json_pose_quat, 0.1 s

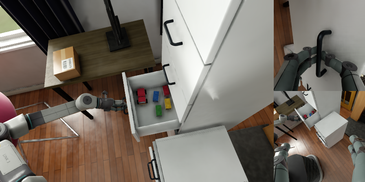R 472 -41 621, 13 73 -67, 92 -35 -20, 126, tips 0 -75 146, 12 74 147, -12 74 147. L 305 713 138, 74 13 -66, 65 12 75, 0, tips 0 8 144, 12 -6 145, -12 -6 145. Camera 487 357 1039, -11 44 -89, 99 1 -12
{"right": {"position": [0.472, -0.041, 0.621], "rotation": [0.299, -0.774, -0.485, -0.275], "gripper": 0.126, "thumb": [0.000, -0.075, 0.146], "index": [0.012, 0.074, 0.147], "middle": [-0.012, 0.074, 0.147]}, "left": {"position": [0.305, 0.713, 0.138], "rotation": [0.265, 0.584, 0.698, 0.317], "gripper": 0.000, "thumb": [0.000, 0.008, 0.144], "index": [0.012, -0.006, 0.145], "middle": [-0.012, -0.006, 0.145]}}

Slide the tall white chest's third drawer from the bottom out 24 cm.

{"right": {"position": [0.471, -0.041, 0.621]}, "left": {"position": [0.299, 0.713, 0.143], "gripper": 0.024, "thumb": [0.000, 0.023, 0.145], "index": [0.012, -0.019, 0.146], "middle": [-0.012, -0.019, 0.147]}}
